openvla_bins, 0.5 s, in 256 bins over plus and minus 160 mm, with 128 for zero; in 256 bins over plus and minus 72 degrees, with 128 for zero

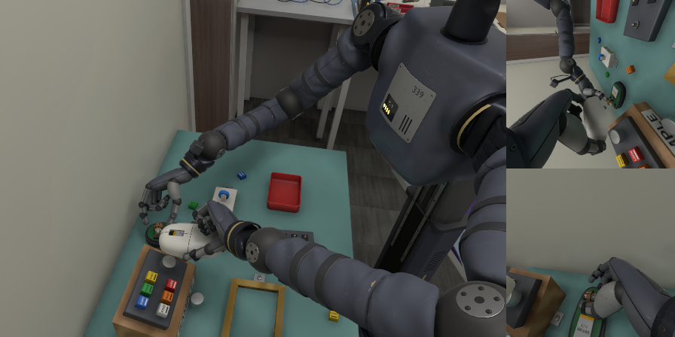R -226 123 932, -10 99 -13, -99 -10 2, 24, tips 15 19 124, 15 74 125, 6 43 74, -10 40 66, -21 39 60. L -120 139 789, -83 36 42, -8 67 -73, 45, tips 16 -4 125, 15 -85 125, 6 -45 62, -10 -43 56, -22 -42 51. Camera 797, 6 -73 -68

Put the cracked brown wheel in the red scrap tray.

128 139 139 128 127 127 49 128 132 128 128 125 128 128 128 128 128 128 128 128 128 127 128 128 128 128 128 128 80 128 128 128 128 128 128 128 128 128 128 128 128 128 128 128
